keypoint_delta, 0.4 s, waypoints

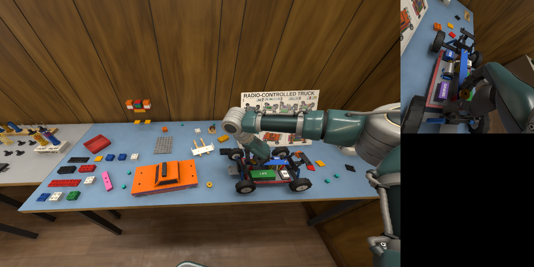R 223 458 337, 3 100 -1, 96 -3 -27, 20, tips 16 28 124, 24 62 126, 7 64 126, -10 43 56, -22 42 51. Base. Camera 1392, 0 67 74, 100 0 0

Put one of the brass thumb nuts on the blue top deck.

R500499498489500482509500526t500496500i500509499m500506499r500499504l500499503 B500500500
